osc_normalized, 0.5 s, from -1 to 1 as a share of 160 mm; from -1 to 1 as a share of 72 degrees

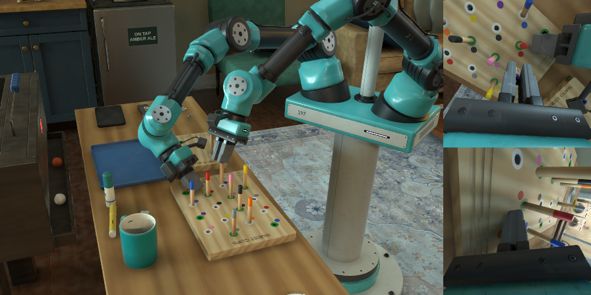R 794 -116 35, 0 77 -64, 0 64 77, 0. L 745 -68 120, 42 -3 -91, -7 -100 0, 9. Camera 1605 619 709, -70 -56 -45, -62 78 0

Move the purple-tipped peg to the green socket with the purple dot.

[-0.001, 0.000, 0.006, 0.000, 0.000, 0.000, 1.00, 0.552, 0.195, 0.013, -0.001, 0.002, -0.011, 0.99]
